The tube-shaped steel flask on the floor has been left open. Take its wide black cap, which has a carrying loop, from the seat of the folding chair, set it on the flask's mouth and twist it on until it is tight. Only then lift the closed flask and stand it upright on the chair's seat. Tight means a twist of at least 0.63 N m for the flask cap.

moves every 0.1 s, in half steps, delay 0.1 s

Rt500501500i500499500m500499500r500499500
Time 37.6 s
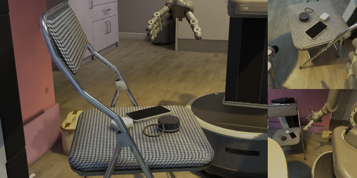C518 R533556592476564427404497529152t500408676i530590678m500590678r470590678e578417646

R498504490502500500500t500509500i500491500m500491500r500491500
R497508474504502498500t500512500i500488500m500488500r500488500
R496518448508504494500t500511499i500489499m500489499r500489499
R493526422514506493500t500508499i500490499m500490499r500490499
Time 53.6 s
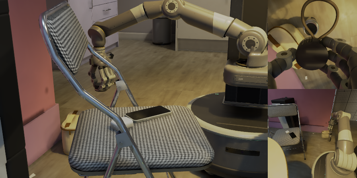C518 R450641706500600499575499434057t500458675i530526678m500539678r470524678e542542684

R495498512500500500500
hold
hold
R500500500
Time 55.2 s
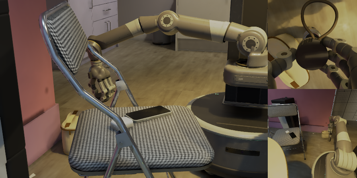C518 R451658708511599510576498435057t500458675i530526678m500539678r470524678e537559684

R502540500508500494500
R502532500504500496500
R502524502
R506514506
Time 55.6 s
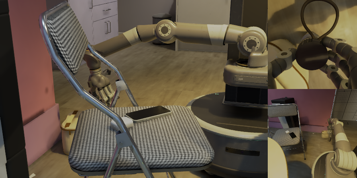C518 R452667709515598515576499434057t500458675i530526678m500539678r470524678e534569680

R509508512
R508506510496500506500
R506506506490500510500
R504506504487500511500
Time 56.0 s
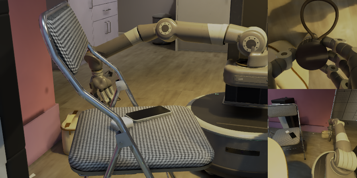C518 R453669710512598513576499434057t500458675i530526678m500539678r470524678e535567682

R502508502487500511500
R500504500492500508500
hold
hold
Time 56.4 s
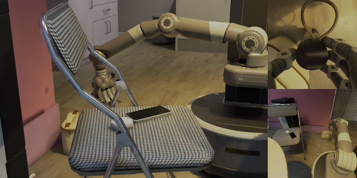C518 R453670711506600506576499435057t500458675i530526678m500539678r470524678e538562689

hold
hold
hold
hold
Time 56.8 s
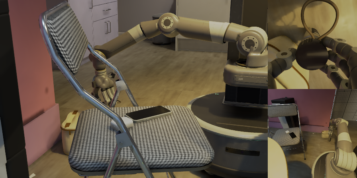C518 R453670711506600506576499435057t500458675i530526678m500539678r470524678e538562689

hold
R500508500496500504500
R500516500492500508500
R502518502492500506500
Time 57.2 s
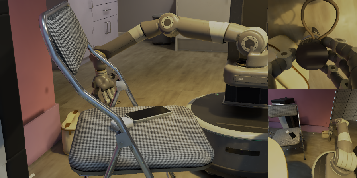C518 R453672710504600503576499435057t500458675i530526678m500539678r470524678e539562690

R502516500494500504500
R502516498496502504500
R504518498498510500500
R504524498498528498500e500518502
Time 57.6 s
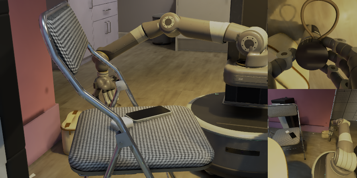C518 R454674711501600499575499433057t500458675i530526678m500539677r470524678e540563693

R504528496500548498500
R504530498500574498500e489508479
R504530496500596498500e480500457
R504530498500606498500e474502445
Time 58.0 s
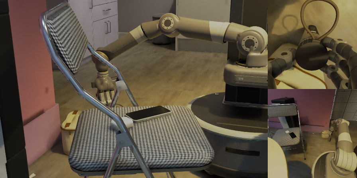C518 R453674711501600499538498408057t500458675i530526678m500539677r470524678e539563691

R504528498500606498500e476506445
R502528498502604498500
R504528500502606498500
R506528500500604498500
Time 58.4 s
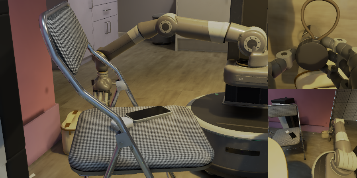C518 R453674711500600499460499408057t500458675i530526678m500539677r470524678e535561681

R506528500500604498500
R506528500500604498500
R506528500500604498500
R506528500502606498500
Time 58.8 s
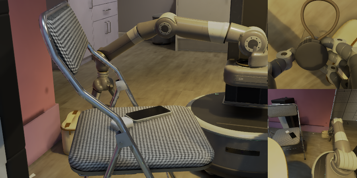C518 R453674711499600499406499465057t500458675i530526678m500539677r470524678e534561677

R508528500502606498500
R508528500500604498500
R508528502500604496500
R508528500500604496500
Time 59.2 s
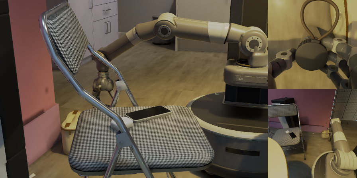C518 R453675711499600500409499542057t500458675i530526678m500538677r470524678e533561672

R508528500500604498500
R510528500500606498500
R510528498500606496500
R508528498500604496500
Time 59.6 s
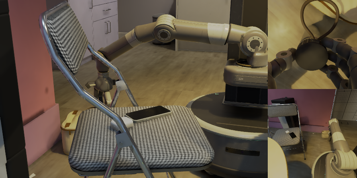C518 R453675711499600500467499594057t500458675i530525678m500538677r470524677e531563668

R508528498500604496500
R508528496500606496500
R508528496500606498500
R508528496500604498500
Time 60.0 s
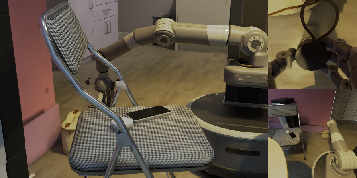C518 R454675711500600501545499589057t500458675i530525678m500538677r470524677e530566663

R508528496500604496500e495538484
R506528496500606496500e495544482
R506528496500606498500
R506528496500602498500
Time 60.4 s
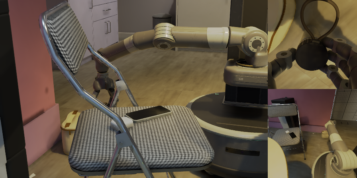C518 R454675711501600501592499540057t500458675i530525678m500538677r470524677e529571659

R504528496498588498500
R504528498498572498500
R506532496500556498500
R506536496500542498500
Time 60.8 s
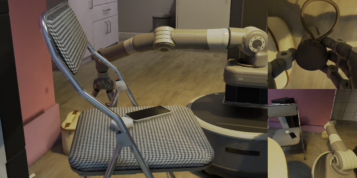C518 R454675711501600500595499470057t500458675i530525678m500539677r470524678e529574657

R506540496498532496500
R508542496498530496500
R508546496498528498500
R510548496498526498500
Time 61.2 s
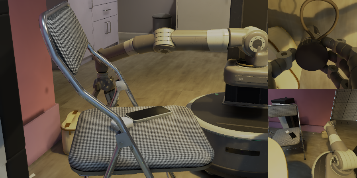C518 R454675711501600500587499451057t500458675i530525678m500539677r470524678e529575657

R510548494498526496500
R510550494498526496500
R510550494498524496500
R510552494498524496500
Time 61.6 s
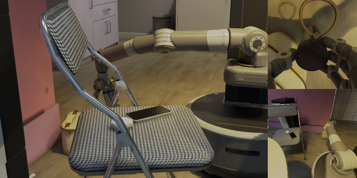C518 R454675711501600500579499439057t500458675i530525677m500539677r470524677e529576657

R510552496498520498500
hold
hold
hold
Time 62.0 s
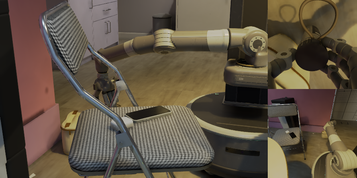C518 R453676710501600500574499433057t500458675i530525677m500539677r470524677e529576656

R508540496498506498500
R506528498498502498500
R502516500498502500500
R500504500498502500500
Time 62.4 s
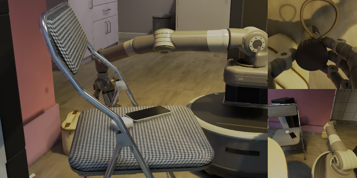C518 R453675710501600500575499434057t500458675i530525678m500539677r470524678e529576656

R500490500500500500500
R500470500500500502500
R500430498500496504500
R500400498502492504500
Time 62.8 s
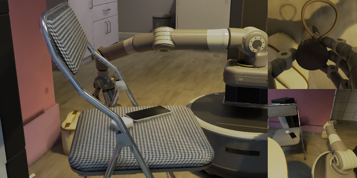C518 R454671710501600499576499435057t500458675i530526678m500539677r470524678e529574655

R504384490502486504500
R513384479502480504500
R522390465502472506500
R528400453502466506500i500484495e529410435
